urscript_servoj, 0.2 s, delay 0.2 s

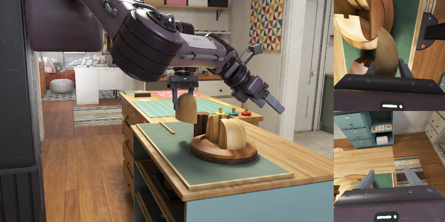R joints 24 53 -45 114 -17 -56 -100, 579 -188 220, 78 -2 -63, -2 -100 0, 81. L joints 91 41 -112 104 -64 -1 -119, 449 166 157, -1 -12 -99, -100 1 0, 48. Torso joints 904. Base. Camera 51 -925 382, 29 94 -20, 96 -29 1
servoj([0.4151, 0.9244, -0.7918, 1.9875, -0.2941, -0.9734, -1.7510]) # right
rq_move(68) # right
servoj([1.5930, 0.7219, -1.9497, 1.8113, -1.1205, -0.0169, -2.0851]) # left
rq_move(143) # left
set_torso([0.904])
set_base([0.000, 0.000, 0.0000])

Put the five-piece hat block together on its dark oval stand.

servoj([0.4153, 0.9248, -0.7933, 1.9894, -0.2920, -0.9746, -1.7518]) # right
servoj([1.6008, 0.4471, -1.8761, 1.6371, -1.1742, 0.0426, -1.9668]) # left
rq_move(166) # left
set_base([0.000, 0.000, -0.0002])
